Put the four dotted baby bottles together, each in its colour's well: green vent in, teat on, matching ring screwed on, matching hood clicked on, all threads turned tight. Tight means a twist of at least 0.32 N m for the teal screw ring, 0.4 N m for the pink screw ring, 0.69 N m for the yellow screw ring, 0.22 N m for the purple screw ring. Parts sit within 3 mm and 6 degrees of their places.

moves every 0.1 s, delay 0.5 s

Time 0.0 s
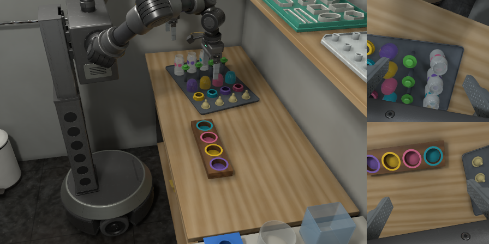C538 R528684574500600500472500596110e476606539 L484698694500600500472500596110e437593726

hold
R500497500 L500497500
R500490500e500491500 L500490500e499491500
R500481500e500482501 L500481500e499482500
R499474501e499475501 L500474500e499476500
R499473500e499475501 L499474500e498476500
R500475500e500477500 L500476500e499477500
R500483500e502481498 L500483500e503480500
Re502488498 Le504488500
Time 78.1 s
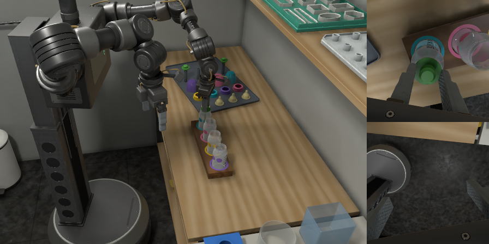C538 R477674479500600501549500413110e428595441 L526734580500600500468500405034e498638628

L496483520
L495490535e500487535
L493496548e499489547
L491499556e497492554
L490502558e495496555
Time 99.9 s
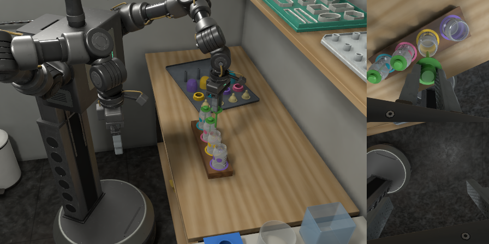C538 R452674454500600501521500402110e394595432 L533704537500600500448500415022e511619593

L500508500
hold
hold
hold
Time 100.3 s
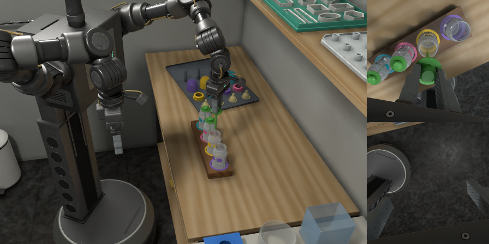C538 R452674454500600500521500402110e394595432 L533706537500600500448500415022e512620593

L500511501
L500524501
L500538500
L501542499
L500539500
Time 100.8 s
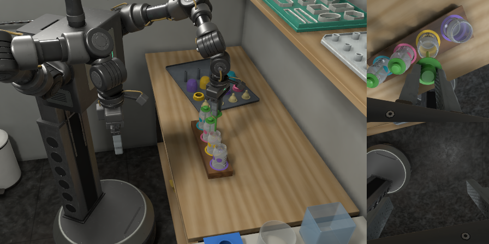C538 R452674454500600500521500402110e394595432 L533709537500600500448500415022e512622593

L500532500
L499524501
L500518501
L500510500
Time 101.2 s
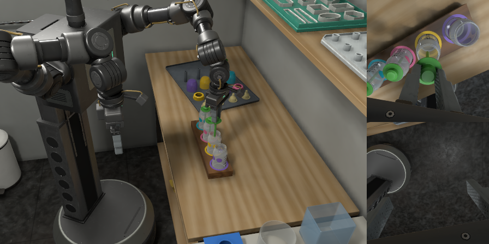C538 R452674454500600500521500402110e394595432 L533720537500600500448500415022e514627593

L500504500500500500512
hold
hold
hold
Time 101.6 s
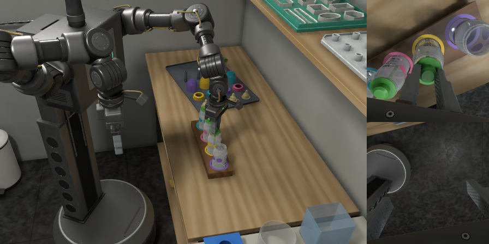C538 R452674454500600501521500402110e394595432 L533732537500600500448500415022e516637591

hold
hold
L501489501500500500508
L501479503
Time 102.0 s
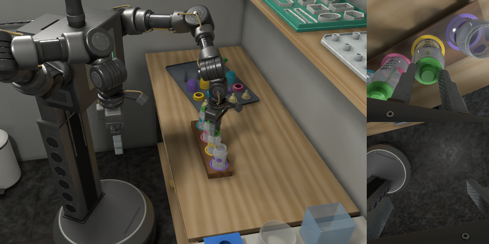C538 R452674454500600501521500402110e394595432 L533734537500600500448500415034e516639591

L502477511
L503484523
L507490539
L510494551e513488548
L511498557e512490554
L511500560e510494555
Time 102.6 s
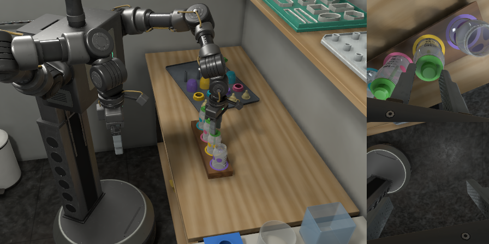C538 R452674454500600501521500402110e394595432 L533730538500600500448500415042e516636592

L510501560e507496556
L510501560e504496555
L511502560e501498554
L511502560500499500500e498499553
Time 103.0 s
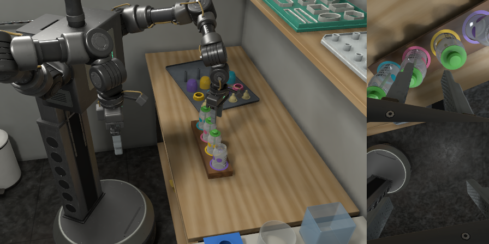C538 R452674454500600501521501402110e394595432 L535725551500600500448500415042e519631606

L511503559e496503551
L510503559e494509555
L510503559e492512553
L511503559e489510549
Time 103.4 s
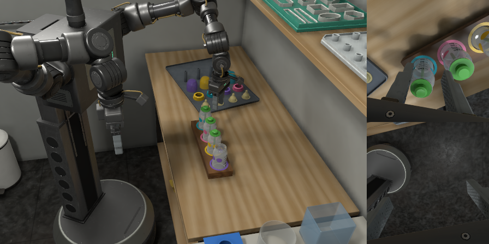C538 R452674454500600501521500402110e394595432 L538725575500600500448500415042e522629628

L511503560e486505545
L511503559
L511503559
L511504560
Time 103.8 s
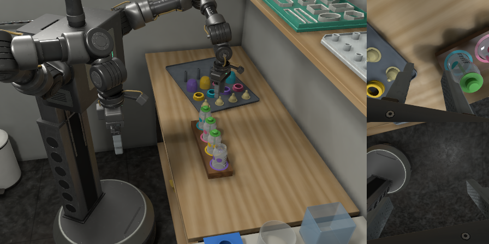C538 R452674454500600501521500402110e394595432 L542726599500600500448500414042e519630650

L511504560
L511503560
L510503559
L510503559
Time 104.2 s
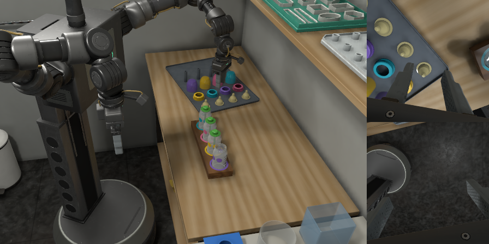C538 R452674454500600501521500402110e394595432 L545728623500600500448500414042e513633669

L511504559500499500500
L511504559
L512504560e490511514
L511504559e493511510
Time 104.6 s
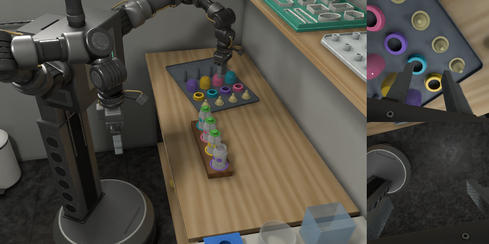C538 R452674454500600501521500402110e394595432 L549729650500600500448500414042e504637686

L511504559e497509505
L511503558e502507499
L511503556e507511494
L509503550e510513490
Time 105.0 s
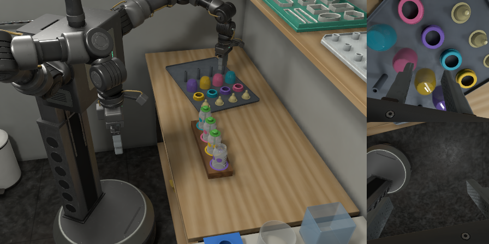C538 R452674454500600501521500402110e394595432 L553731673500600499449499414042e498641693

L507503537
L505502524
L503500512
hold
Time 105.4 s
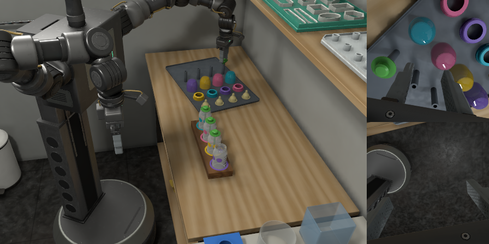C538 R452674454500600500521500402110e393595432 L556732694500600499449499414042e498644694

hold
L500500500
hold
L500505500
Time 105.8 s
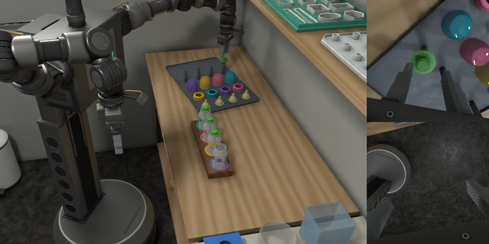C538 R452674455500600500521500402110e394595432 L558733710500600499449499414042e502648690

L501515500
L501521500
L500521501
L500514501
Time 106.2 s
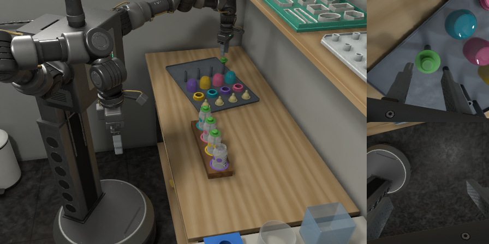C538 R452674454500600500521500402110e394595432 L558733711500600499449500414042e502648689

hold
L500501499
hold
L500500499501500500476
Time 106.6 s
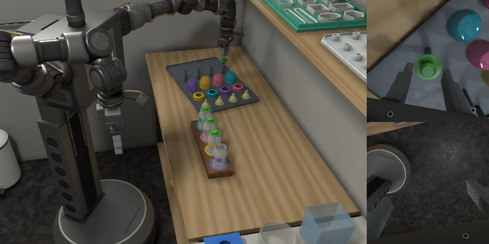C538 R452674454500600500521500402110e394595432 L558739711500600500449499414042e503651689

L500500500
hold
hold
hold
